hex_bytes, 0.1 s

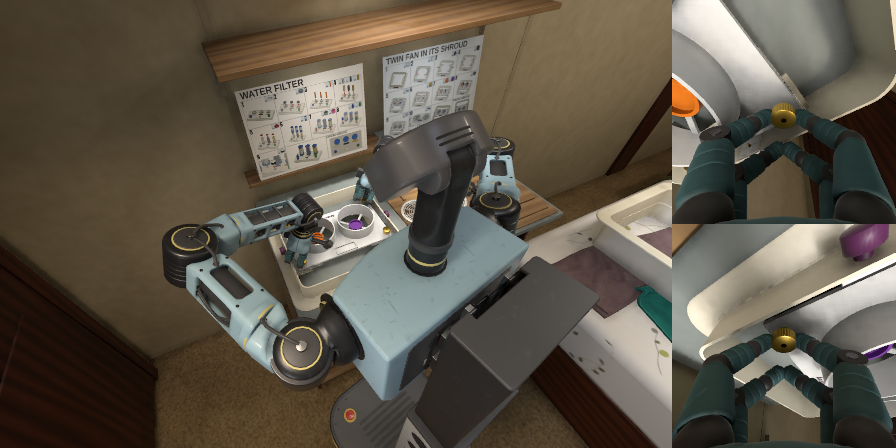R 43 755 853, -35 93 3, -8 0 -100, 17, tips 18 -17 131, 19 17 131, -19 6 127, -19 -6 127. L -164 757 594, -26 97 6, -23 0 -97, 17, tips 19 16 131, 19 -17 131, -19 -6 127, -19 5 127. Base. Camera 828, -4 72 70, 100 6 0

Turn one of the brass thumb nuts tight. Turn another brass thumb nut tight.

800800800800800800F9A8008008008008008008008008008008008008008008007F97EE844FAA800800800800800800800800800800800800800800800
